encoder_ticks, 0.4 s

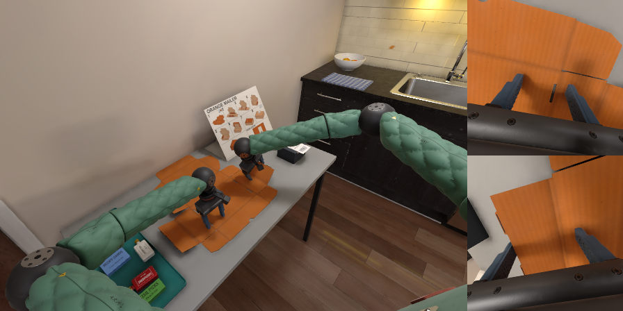R joints 89 22 -109 80 71 -86 41, 909 -113 36, 17 -40 -90, -33 84 -43, 94. L joints 83 43 -101 102 -89 77 -100, 730 174 22, -16 -7 -98, -38 93 0, 70. Torso joints 671. Base. Camera 130 330 816, 73 -31 -61, -41 -91 -4
3059,2296,802,2958,2861,1075,2512,94,2988,2542,904,3208,1037,2927,910,70,671,0,0,2048

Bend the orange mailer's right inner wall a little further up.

3069,2253,755,2955,2803,1014,2555,83,2988,2540,904,3208,1037,2928,911,70,671,0,0,2048
